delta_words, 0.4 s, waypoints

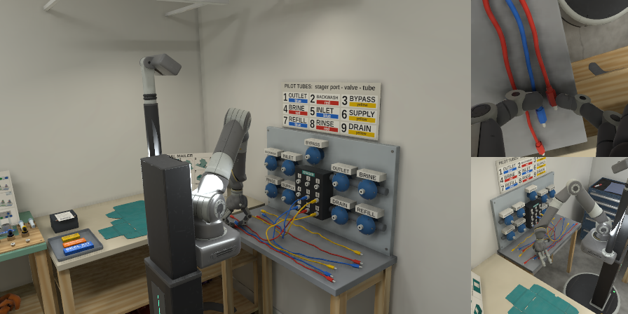R -25 799 1818, -5 100 2, -96 -5 -27, 18, tips 0 -22 158, 30 125 157, 0 19 160, -30 123 158. Base. Camera 810, -1 23 97, 100 4 0

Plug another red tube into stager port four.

R right 13 away 11 tipaway 0 open 1t500500500i500499500m500500499r500502498 B500500500
